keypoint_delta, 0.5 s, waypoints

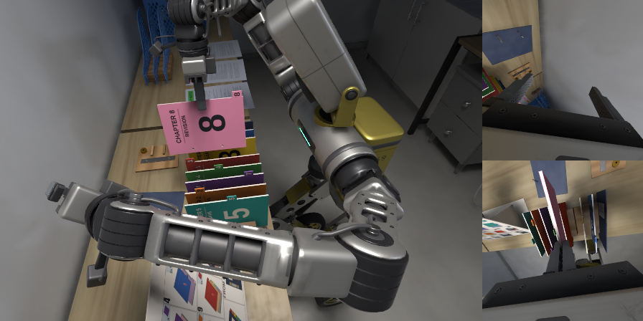R -118 404 564, 1 98 -20, -10 20 97, 3. L -290 398 281, -67 49 55, -63 -77 -9, 110. Base. Camera 728, -4 74 68, 100 5 0

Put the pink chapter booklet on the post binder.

R401543539500429390503446371 L500500500500500500500500499 B500500500
